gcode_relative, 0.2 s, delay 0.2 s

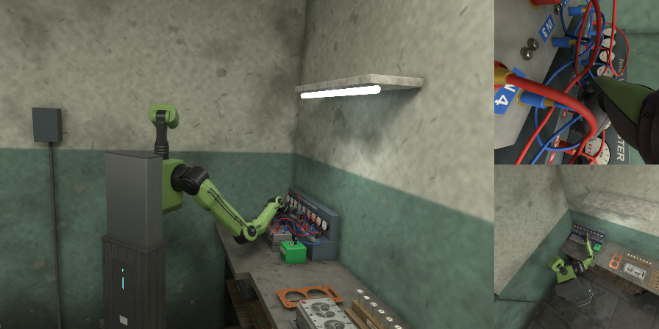R 638 -490 920, 23 -79 -57, 96 28 0, 0, tips 16 36 106, 18 59 109, 7 44 66, -10 41 59. Base. Camera -1016 -1001 1513, 87 46 -16, 48 -88 5

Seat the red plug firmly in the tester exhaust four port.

G91 G1 X0.0 Y0.0 Z0.0 A0.0 B0.0 C0.0 S17.1
M100 (thumb) -0.5 -0.5 -0.1
M100 (index) -0.2 3.0 -0.8
M100 (ring) 0.0 1.2 0.8
